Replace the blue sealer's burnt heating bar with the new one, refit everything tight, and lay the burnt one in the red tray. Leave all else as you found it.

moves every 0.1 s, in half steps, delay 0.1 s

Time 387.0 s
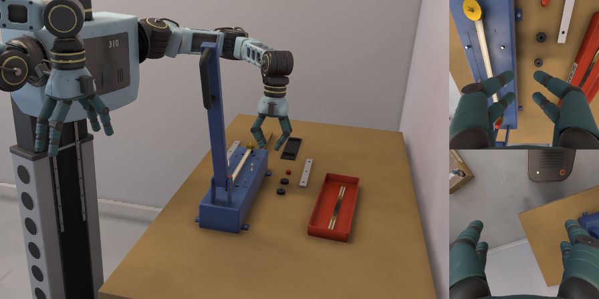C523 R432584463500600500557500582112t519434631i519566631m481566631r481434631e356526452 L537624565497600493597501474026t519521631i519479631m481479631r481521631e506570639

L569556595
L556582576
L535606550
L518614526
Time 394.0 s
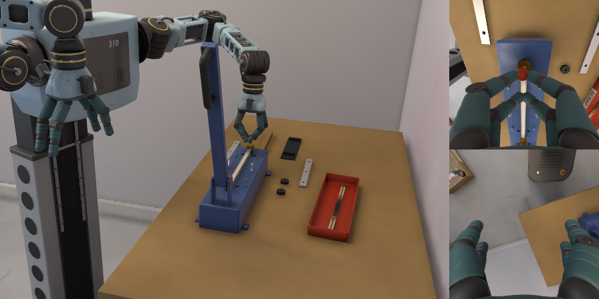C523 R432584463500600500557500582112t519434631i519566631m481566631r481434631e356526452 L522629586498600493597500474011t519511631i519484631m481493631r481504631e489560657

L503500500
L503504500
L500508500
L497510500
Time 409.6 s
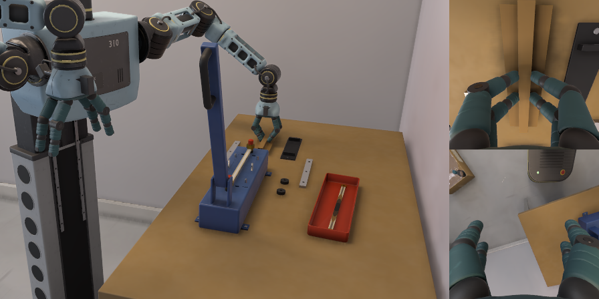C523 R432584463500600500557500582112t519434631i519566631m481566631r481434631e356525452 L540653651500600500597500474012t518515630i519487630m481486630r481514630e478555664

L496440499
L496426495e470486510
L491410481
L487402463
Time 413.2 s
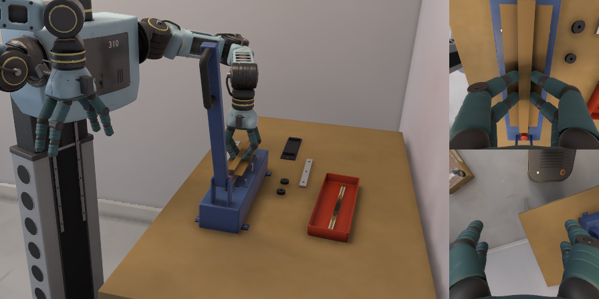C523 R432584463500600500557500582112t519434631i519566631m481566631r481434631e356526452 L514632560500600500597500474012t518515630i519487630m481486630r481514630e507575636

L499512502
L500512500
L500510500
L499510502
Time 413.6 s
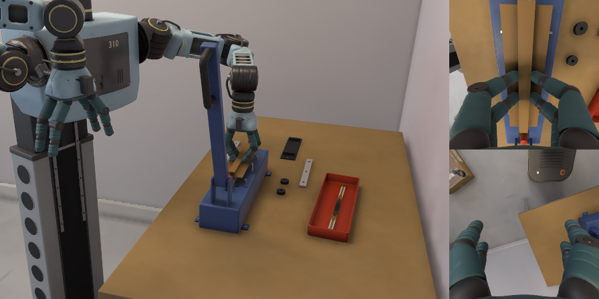C523 R432584463500600500557500582112t519434631i519566631m481566631r481434631e356526452 L514634560500600500597500475012t518515630i519487630m481486630r481514630e507575636

L497510500
L497512500t500493497r500484493
L497512500
L499510502
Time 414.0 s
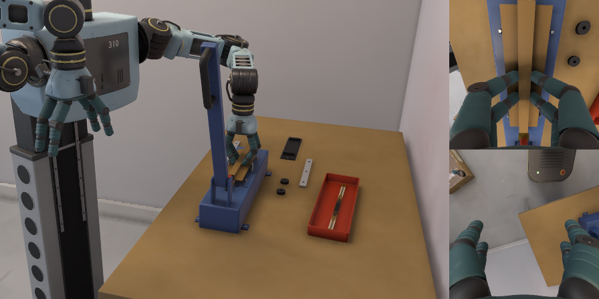C523 R432584463500600500557500582112t519434631i519566631m481566631r481434631e356526452 L514636560500600500597500475012t518515630i519487630m481486630r481514630e507576636

L499510502
L499510502
L499512502
L499512502
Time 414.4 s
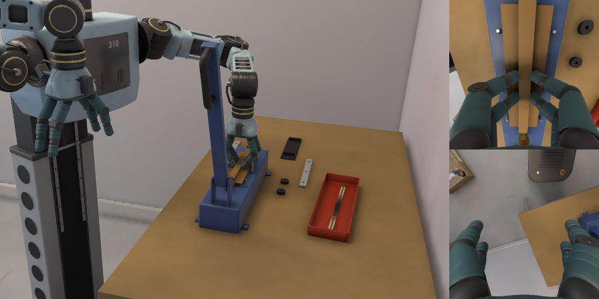C523 R432584463500600500557500582112t519434631i519566631m481566631r481434631e356526452 L514638560500600500597500475012t518515630i519487630m481486630r481514630e507577636

L499512502
L499498502
L499498502
hold
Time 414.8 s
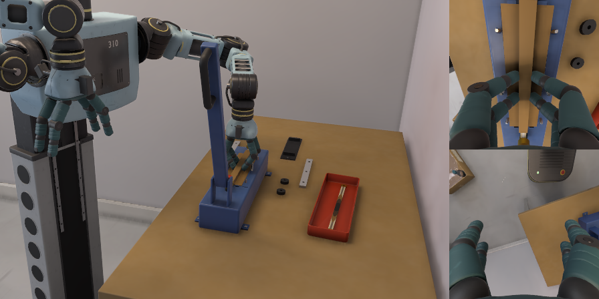C523 R432584463500600500557500582112t519434631i519566631m481566631r481434631e356526452 L514639560500600500597500475012t518515630i519487630m481487630r481515630e507577636

hold
hold
hold
hold
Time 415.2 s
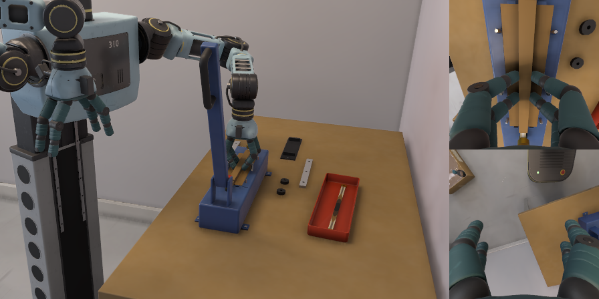C523 R432584463500600500557500582112t519434631i519566631m481566631r481434631e356526452 L514639560500600500597500475012t518515630i519487630m481487630r481514630e507577636

L499498502
L499494502
L497492500
hold
L497500498500498500500
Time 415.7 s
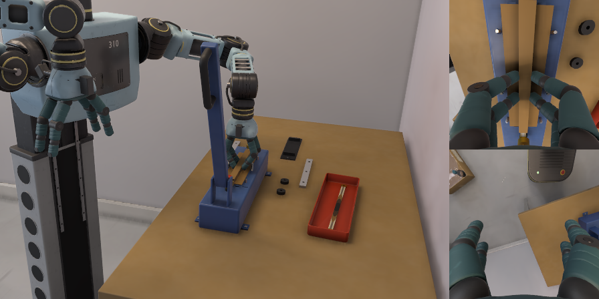C523 R432584463500600500557500582112t519434631i519566631m481566631r481434631e356526452 L514638560500600500597500475012t518515630i519487630m481487630r481514630e507577636

L498506499
L498510499
L499512502
L499510502
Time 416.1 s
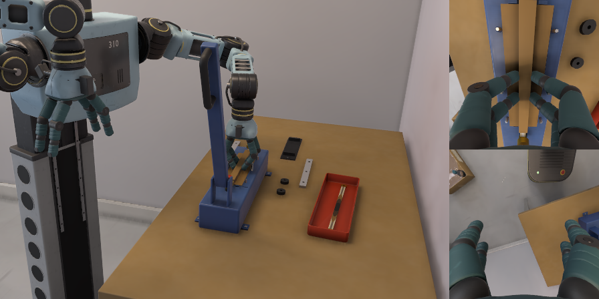C523 R432584463500600500557500582112t519434631i519566631m481566631r481434631e356526452 L514639560500600500597500476012t518515630i519487630m481487630r481514630e507577636

hold
L499498502
hold
hold
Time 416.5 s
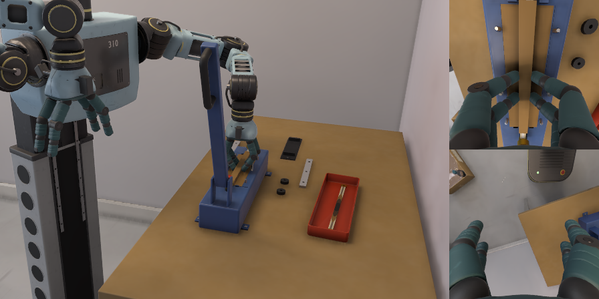C523 R432584463500600500557500582112t519434631i519566631m481566631r481434631e356526452 L514639560500600500597500476012t518515630i519487630m481487630r481514630e507577636

hold
hold
hold
L499500502t500495499i500508497m500509496r500490496
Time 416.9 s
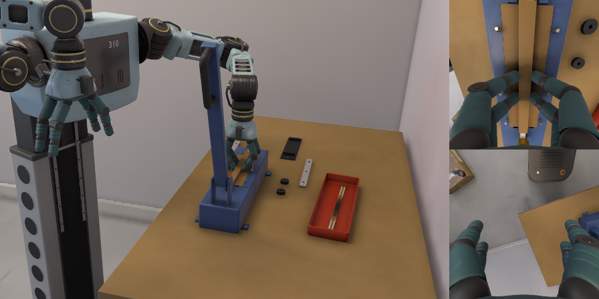C523 R432584463500600500557500582112t519434631i519566631m481566631r481434631e356526452 L514639560500600500597500476012t518515630i519487630m481487630r481514630e507577636

Lt500499500i500501500m500502500r500498500
Lt500502500i500498500m500498500r500502500
Lt500504500i500496500m500496500r500504500
Lt500507500i500491500m500491500r500508500
Lt500507500i500491500m500490500r500509500
Lt500504500i500492500m500490500
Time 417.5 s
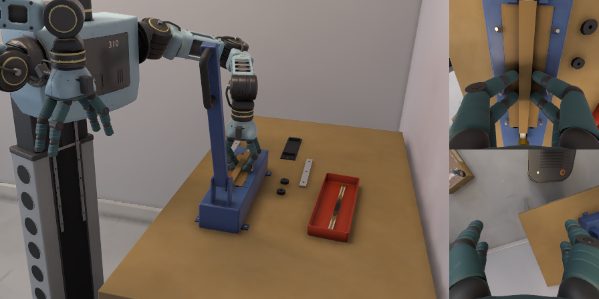C523 R432584463500600500557500582112t519434631i519566631m481566631r481434631e356526452 L514639560500600500597500476021t518520630i519483630m481482630r481519631e507577636

Lm500493500r500505500
Lr500501500
Lt500500501i500500501m500500501
L499492502m500502501
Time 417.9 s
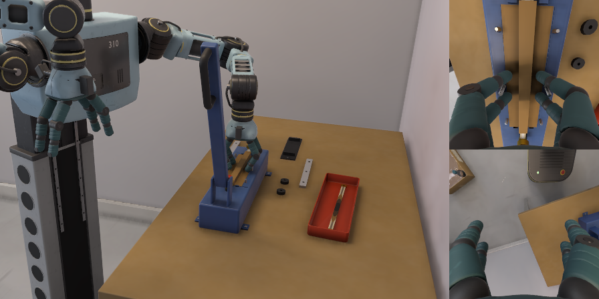C523 R432584463500600500557500582112t519434631i519566631m481566631r481434631e356526452 L514639560500600500597500476032t518524630i519475630m481473631r481525631e507577636

L499476502t500501500i500499500m500500501
L499458502i500499500m500502500
L497448500i500499500
L497452500i500501500
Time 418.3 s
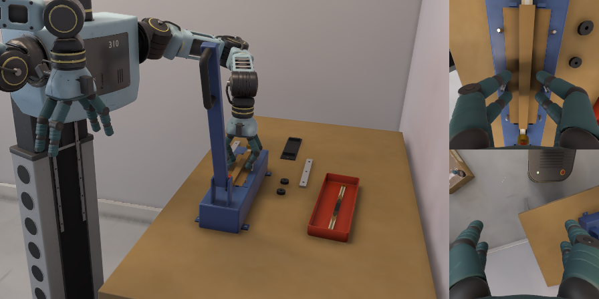C523 R432584463500600500557500582112t519434631i519566631m481566631r481434631e356526452 L514636560500600500597500476033t518525631i519475631m481474631r481525631e507576636

L497470500
hold
hold
hold
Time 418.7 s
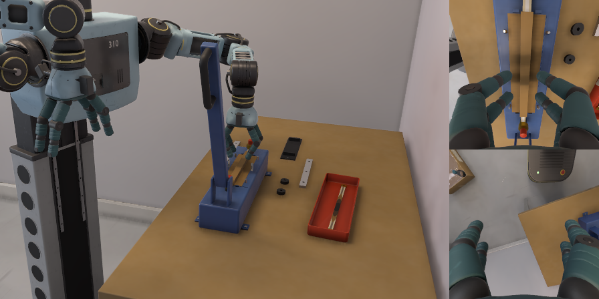C523 R432584463500600500557500582112t519434631i519566631m481566631r481434631e356526452 L514630560500600500597500476033t518525631i519476631m481475631r481525631e507575636

hold
L499498502t500504502i500496501m500496501r500504502
Lt500514503i500483503m500484503r500515503
Lt500527503i500471503m500474503r500530503
Lt500534499i500469500m500465499r500533499
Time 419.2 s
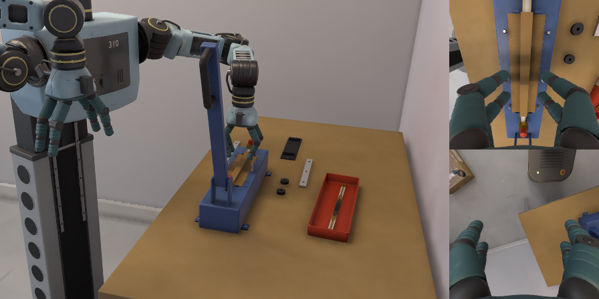C523 R432584463500600500557500582112t519434631i519566631m481566631r481434631e356526452 L514630560500600500597500476051t518534633i519467633m481467633r481533633e507575636

Li500473497m500475498r500524498
Lt500514497i500483497m500482497r500516497
Lt500506498
Li500496499
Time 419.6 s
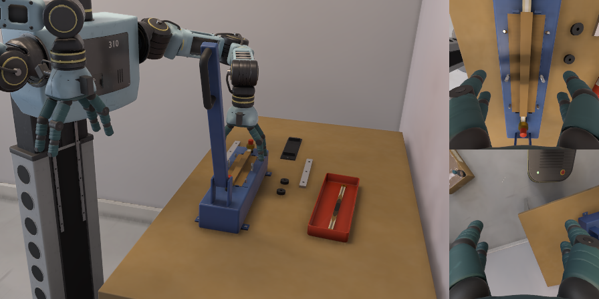C523 R432584463500600500557500582112t519434631i519566631m481566631r481434631e356526452 L514630560500600500597500476111t518564632i519437632m481437632r481563632e507575636

Lt500498500i500502499m500502499r500498499
L515490511t500488500i500511499m500512499r500489499
L538478523t500488500i500511500
L571474542500502500500t500489500i500511500m500511500r500489500
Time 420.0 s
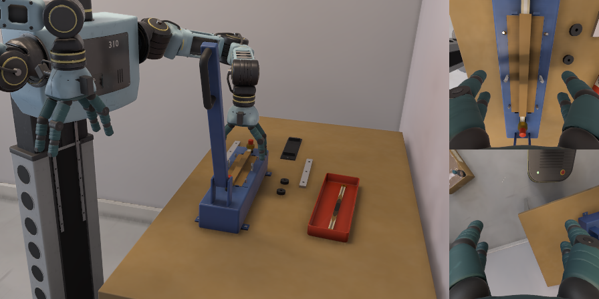C523 R432584463500600500557500582112t519434631i519566631m481566631r481434631e356526452 L516629561500600500597500476101t518558632i519441631m481441632r481559631e507574636

L598478559t500489500i500512500m500511500r500488500
L617486571t500489495i500511497m500512497r500488496
L623494575t500489490i500511492m500511493r500488491
L627498578t500483482i500515485m500514485r500484484
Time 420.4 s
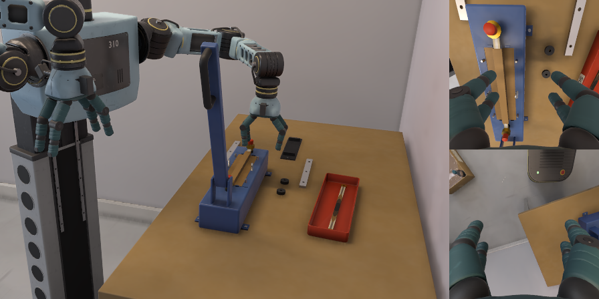C523 R432584463500600500557500582112t519434631i519566631m481566631r481434631e356526452 L530626569499600500597501475076t518545630i519453631m481453631r481547631e505571641

L627502578t500486485i500516483m500516483r500485484
L622516574502502497500t500489488i500513486m500513486r500488487
L614536568t500491494i500509490m500509490r500491491
L595566557t500491497i500508495m500508495r500492495
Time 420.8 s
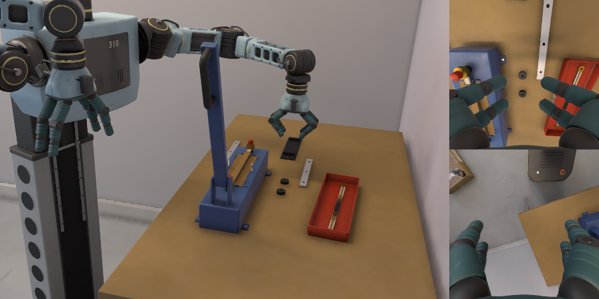C523 R432584463500600500557500582112t519434631i519566631m481566631r481434631e356526452 L555627584499600500597501474038t519526611i519472613m481472613r481528613e504570642

L571596545t500491499i500509498m500509497r500491498
L542618528t500495500i500509499m500509499r500492499
L519626514t500497500i500506500
L505608504t500499499i500502499m500502499r500498499
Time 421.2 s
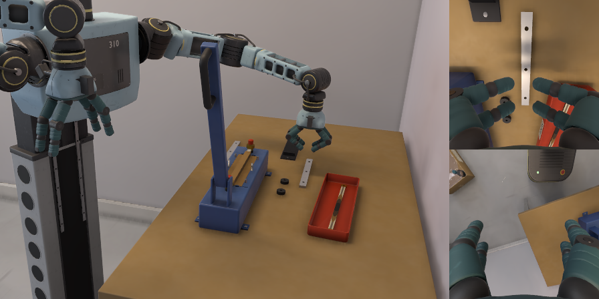C523 R432584463500600500557500582112t519434631i519566631m481566631r481434631e356526452 L567644591499600500597501474019t519517609i519482609m481481609r481518609e507575637

L499582502t500496498i500503497m500504497r500496497
L496548499t500499500i500501500m500501500r500499500
hold
hold
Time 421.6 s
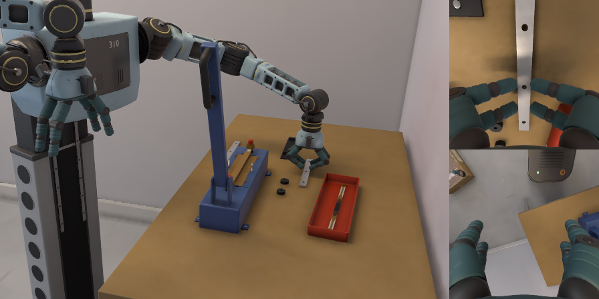C523 R432584463500600500557500582112t519434631i519566631m481566631r481434631e356526452 L567658592500600501597501474014t519515608i519484608m481484608r481516608e507581633

L498500499
Lt500501500
hold
L500502500
L500506500
L498510499e501498496
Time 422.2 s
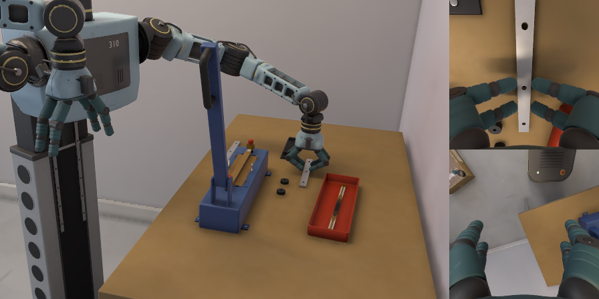C523 R432584463500600500557500582112t519434631i519566631m481566631r481434631e356526452 L567658591500600501597500474016t519516609i519484609m481484609r481516609e507581633

L497510500
L497510500
L497510500
L497508500
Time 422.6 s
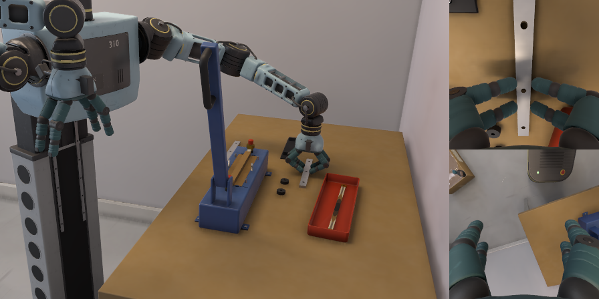C523 R432584463500600500557500582112t519434631i519566631m481566631r481434631e356526452 L567660591500600501597500474016t519516609i519484609m481484609r481516609e507581633

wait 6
L498498499
hold
hold
L497498500
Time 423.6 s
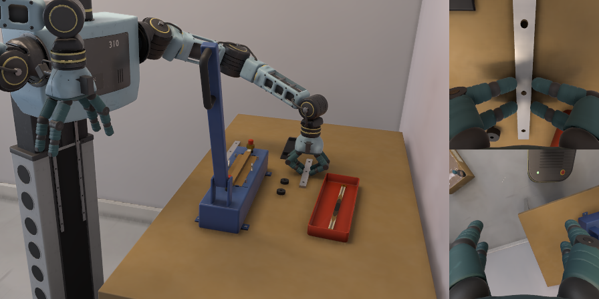C523 R432584463500600500557500582112t519434631i519566631m481566631r481434631e356526452 L567661591500600501597500474016t519516609i519484609m481484609r481516609e507581632

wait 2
Lt500495500i500505500m500505500r500495500
hold
Lt500495500i500505500m500505500r500495500
Lt500499499i500502499m500502499r500499499
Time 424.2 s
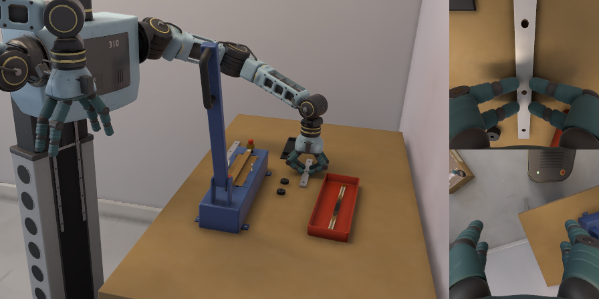C523 R432584463500600500557500582112t519434631i519566631m481566631r481434631e356526452 L567661591500600501597500474009t519513609i519487609m481487609r481513609e507581632

Lt500498498i500504497m500503497r500497497
Lt500497497i500506496m500505496r500495496
Lt500496497i500506496r500494496
Lm500506496
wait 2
L497498500
L497492500
L499482502
L500468500
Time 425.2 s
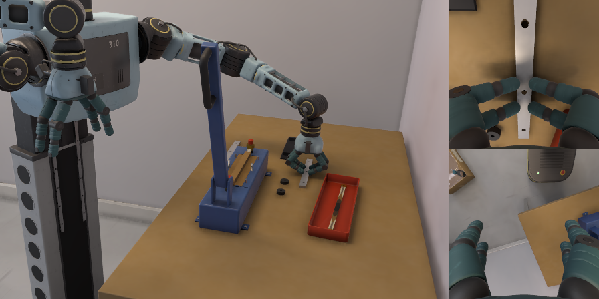C523 R432584463500600500557500582112t519434631i519566631m481566631r481434631e356526452 L567661591500600501597500474009t519513609i519488609m481488609r481513609e507581632

L498458499
L497452500
L497444500
L497436500
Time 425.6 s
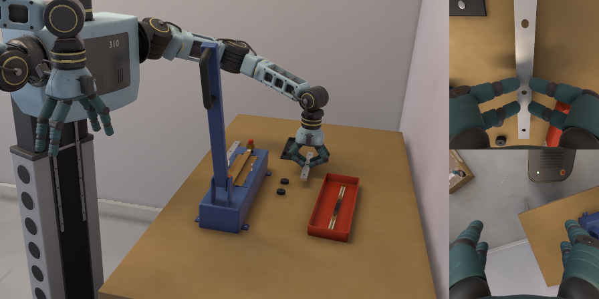C523 R432584463500600500557500582112t519434631i519566631m481566631r481434631e356526452 L567654591500600501597500474009t519513609i519488609m481488609r481513609e507579634

L492424494
L482410484
L463404473
L442410457
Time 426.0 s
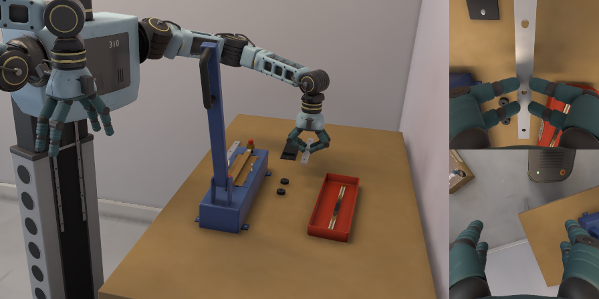C523 R432584463500600500557500582112t519434631i519566631m481566631r481434631e356526452 L566640590501600501597500474009t519513609i519488609m481488609r481513609e506575637

L423430443499500502500
L406458431
L398480423
L390494420
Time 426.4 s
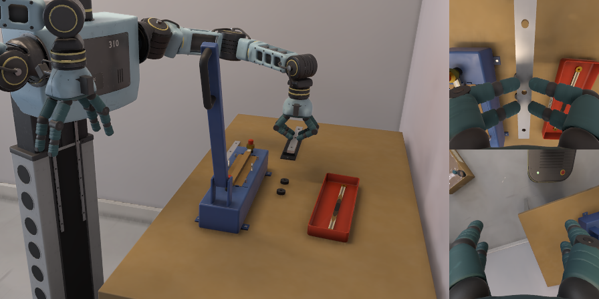C523 R432584463500600500557500582112t519434631i519566631m481566631r481434631e356526452 L552629579501600500597499474009t519513609i519488609m481488609r481513609e505571640

L389498418
L389502418
L397510424e516516467
L410524434
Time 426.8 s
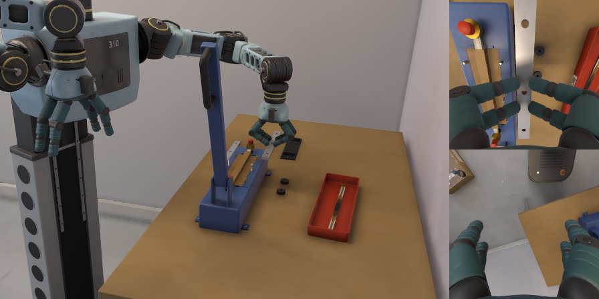C523 R432584463500600500557500582112t519434631i519566631m481566631r481434631e356526452 L534629565501600501597499474009t519513609i519488609m481488609r481513609e506573638

L431534449
L456536468
L476530485
hold
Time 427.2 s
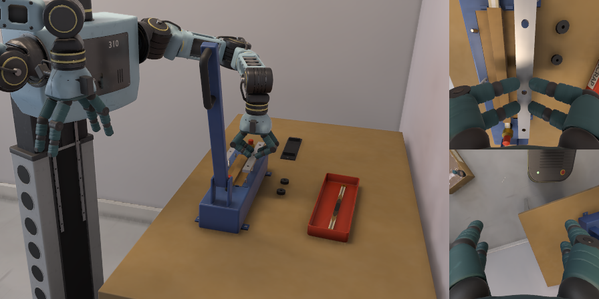C523 R432584463500600500557500582112t519434631i519566631m481566631r481434631e356526452 L523634557500600501597500474009t519513609i519488609m481488609r481513609e509577632

hold
hold
L499500502
hold
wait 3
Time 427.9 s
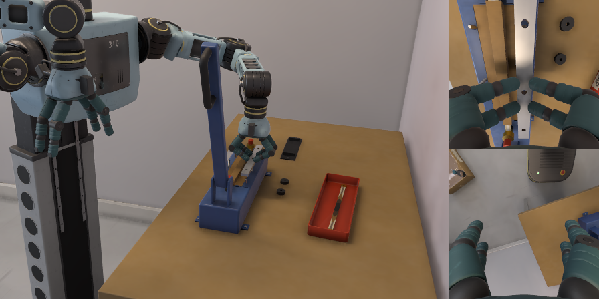C523 R432584463500600500557500582112t519434631i519566631m481566631r481434631e356526452 L522636556500600500597500474009t519513609i519488609m481488609r481513609e509578632

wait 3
L497500500
L497506500
L497510500
L499512502
L499510502
L499510502
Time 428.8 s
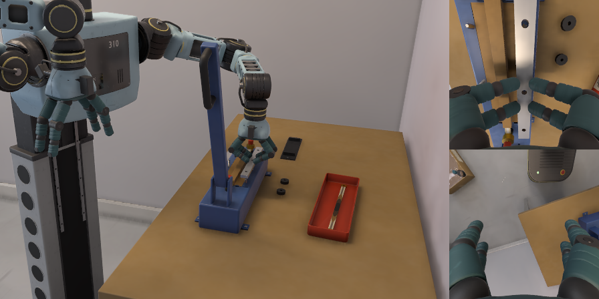C523 R432584463500600500557500582112t519434631i519566631m481566631r481434631e356526452 L522638556500600500597500474009t519513609i519488609m481488609r481513609e509578632

L499510502
L497512500
L497512500
L498512499i500507495m500505497
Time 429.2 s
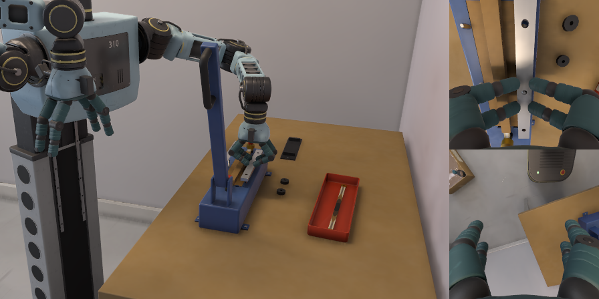C523 R432584463500600500557500582112t519434631i519566631m481566631r481434631e356526452 L522640557500600500597500474009t519513609i519488609m481488609r481513609e508579632

L500510500
L499510502
L499510502
L499512502
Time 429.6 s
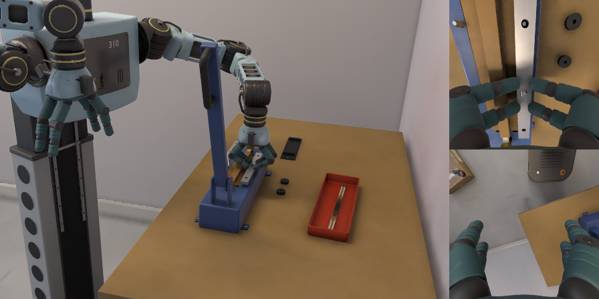C523 R432584463500600500557500582112t519434631i519566631m481566631r481434631e356526452 L522642556500600500597500474009t519513609i519488609m481488609r481513609e508580631

L497510500
hold
L499498502
hold
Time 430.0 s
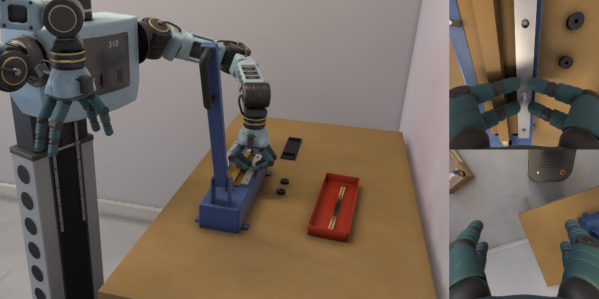C523 R432584463500600500557500582112t519434631i519566631m481566631r481434631e356526452 L522643556500600500597500474009t519513609i519488609m481488609r481513609e508580631

hold
hold
hold
hold
Lt500497498i500504497m500503498r500496497
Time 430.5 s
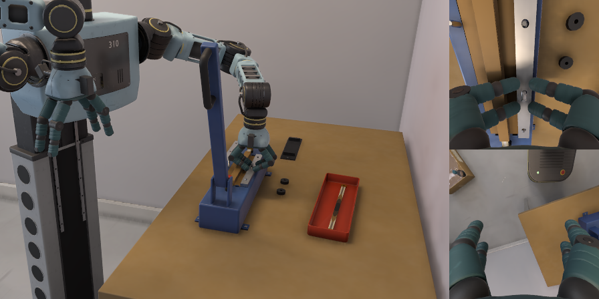C523 R432584463500600500557500582112t519434631i519566631m481566631r481434631e356526452 L523643556500600500597500474009t519513609i519487609m481487609r481513609e508580631

Lt500499500i500501500m500501500r500499500
Lt500502500i500498500m500498500r500502500
Lt500503500i500497500m500497500r500503500
L497500500
Li500498500m500498500
hold
Li500499500m500499500
L499494502
L499484502
